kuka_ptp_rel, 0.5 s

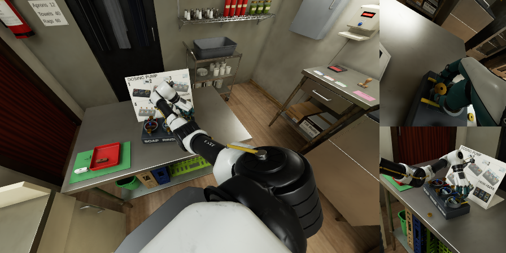R joints 49 9 44 -27 -113 118, 515 -411 106, 1 -1 -100, -67 -74 0, 22, tips 14 28 124, 24 64 125, 5 65 125, -10 42 56, -22 42 51. Torso joints 444. Base. Head -40 50. Camera 53 -53 682, 49 -41 -77, -64 -77 0

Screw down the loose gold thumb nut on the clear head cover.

PTP_REL {A1 -19.97, A2 2.80, A3 33.96, A4 3.33, A5 18.61, A6 -50.20}
GRIP(32.9)
SET_thumb({thumb_x 0.8, thumb_y -5.0, thumb_z 0.2})
SET_index({index_x -0.4, index_y 4.8, index_z 0.1})
SET_middle({middle_x 1.1, middle_y 3.4, middle_z 0.2})
SET_ring({ring_x 0.4, ring_y -1.9, ring_z 5.8})
SET_little({little_x -0.2, little_y -1.5, little_z 5.7})
